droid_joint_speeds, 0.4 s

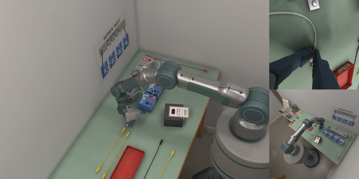R joints -8 79 54 14 65 -63, 647 145 11, -34 17 -93, -83 42 38, 7. Torso joints 312. Camera -12 893 1447, 41 -52 -75, -83 -56 -7

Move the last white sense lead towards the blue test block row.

[0.00, -0.26, 0.23, -0.01, 0.01, 0.03, 0.95, 0.000]
